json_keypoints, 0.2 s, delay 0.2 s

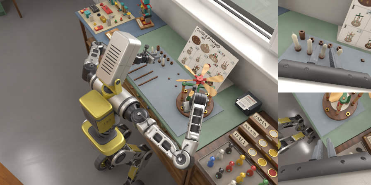R 304 -335 291, 17 30 -94, 87 -50 0, 13. L 625 245 85, 91 -4 -42, -4 -100 0, 28. Base. Camera -423 -808 1508, 39 49 -78, 75 -66 -4
{"right": {"points": [283.7, -371.1, 403.2, 289.8, -326.7, 290.6, 318.8, -343.4, 290.5]}, "left": {"points": [516.5, 250.2, 135.9, 624.1, 221.6, 85.2, 626.2, 269.3, 85.4]}, "base": [0.0, 0.0, 0.000]}

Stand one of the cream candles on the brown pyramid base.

{"left": {"points": [533.0, 249.4, 127.6, 640.7, 220.9, 77.0, 642.8, 268.6, 77.1]}}
